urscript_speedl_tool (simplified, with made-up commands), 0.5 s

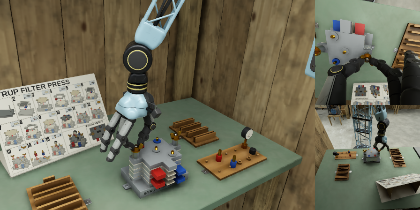R -45 460 740, 0 100 0, -78 0 -62, 13, tips 0 -21 176, 30 108 171, 0 16 178, -30 97 175. Base. Camera 1481, 2 40 91, 100 -6 0

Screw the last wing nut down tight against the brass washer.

speedl(in_tool([-0.001, -0.001, 0.000, 0.00, -0.01, 0.37]), a=5)
rq_move(255)
set_thumb([0.000, 0.000, 0.000])
set_index([0.000, -0.002, -0.001])
set_middle([0.000, -0.001, 0.000])
set_ring([0.000, -0.003, 0.000])
set_base([0.000, 0.000, 0.000])
